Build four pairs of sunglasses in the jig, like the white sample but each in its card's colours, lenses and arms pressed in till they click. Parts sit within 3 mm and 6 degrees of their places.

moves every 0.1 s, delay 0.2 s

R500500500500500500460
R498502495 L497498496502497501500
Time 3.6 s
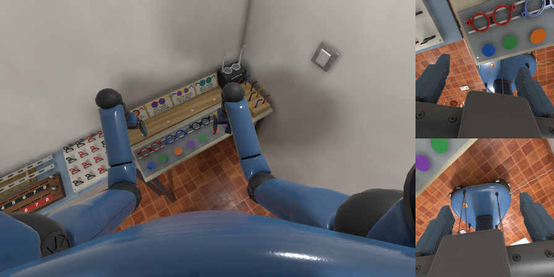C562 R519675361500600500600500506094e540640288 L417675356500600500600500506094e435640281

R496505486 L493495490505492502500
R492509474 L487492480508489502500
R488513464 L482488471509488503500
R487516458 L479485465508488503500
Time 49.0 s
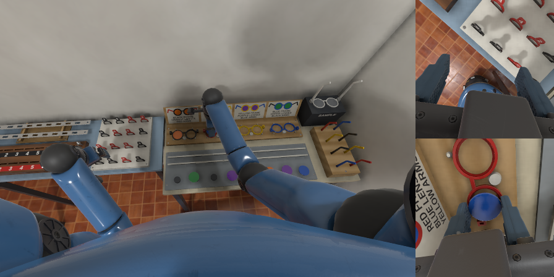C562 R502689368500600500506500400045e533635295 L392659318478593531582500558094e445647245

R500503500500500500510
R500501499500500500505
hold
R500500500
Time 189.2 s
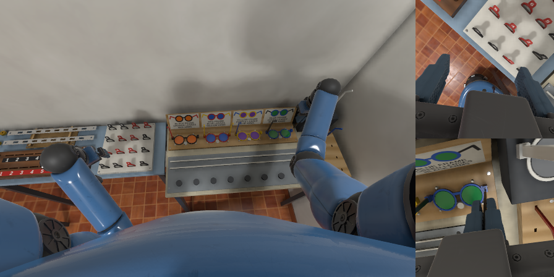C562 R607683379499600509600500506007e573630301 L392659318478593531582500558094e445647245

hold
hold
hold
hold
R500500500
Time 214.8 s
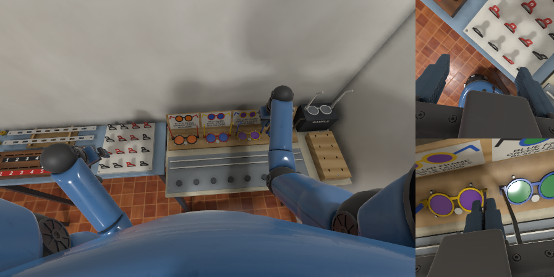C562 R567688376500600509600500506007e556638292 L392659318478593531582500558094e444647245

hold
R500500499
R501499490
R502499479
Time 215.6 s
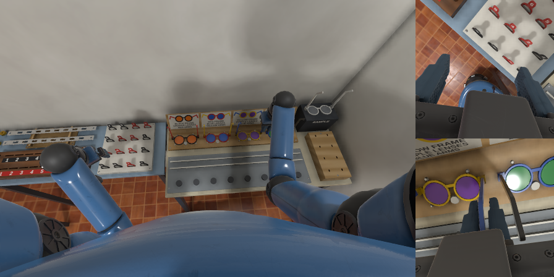C562 R567688367500600509600500506014e555642283 L392659318478593531582500558094e444647245

R504489450
R503489453
R502491463
R502494475
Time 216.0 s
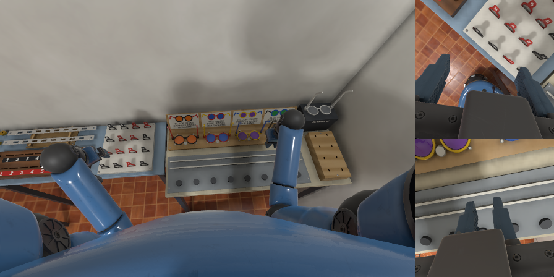C562 R569685345500600510600500506031e552646264 L392659318478593531582500558094e444647245

R501497488
hold
hold
hold
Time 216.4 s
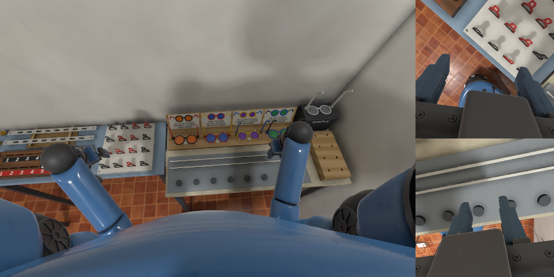C562 R569682333500600510600500506039e550647254 L392659318478593531582500558094e445647245

hold
hold
hold
hold
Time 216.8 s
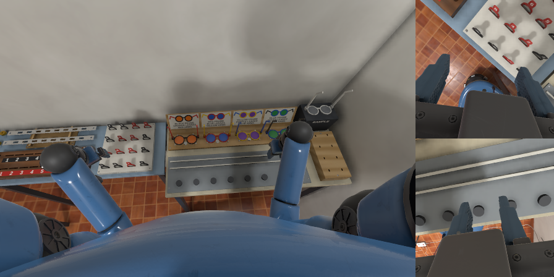C562 R569682333500600509600500506039e550647254 L392659318478593531582500558094e445647245

hold
hold
hold
hold
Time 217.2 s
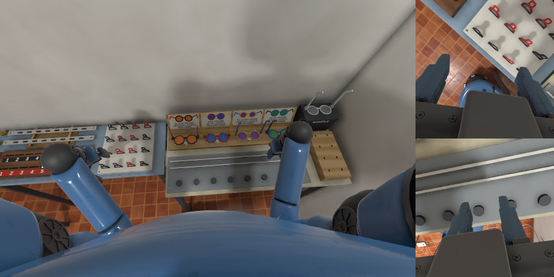C562 R569682333500600509600500506039e550647254 L392659318478593531582500558094e445647245

hold
hold
hold
hold
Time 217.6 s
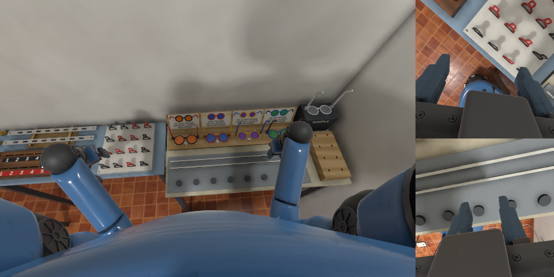C562 R569682333500600509600500506039e550647254 L392659318478593531582500558094e445647245

done
